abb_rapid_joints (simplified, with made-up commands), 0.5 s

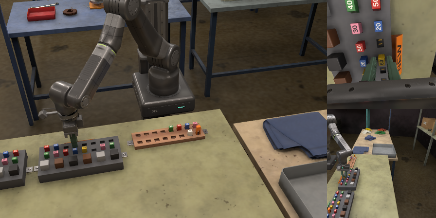R joints 44 47 75 0 59 46, 415 -432 60, -1 2 -100, -100 1 1, 21. Torso joints 510. Base. Camera 1478 -339 971, -78 18 -60, 23 97 0
MoveAbsJ [44.0,47.1,75.2,0.3,58.7,46.3], v10, fine, tool0;
g_MoveTo 20.8;
Set_torso [509.6];
Set_base [0.0,0.0,0.0];

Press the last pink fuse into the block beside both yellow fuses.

MoveAbsJ [40.7,41.8,81.5,0.4,57.7,49.6], v100, fine, tool0;
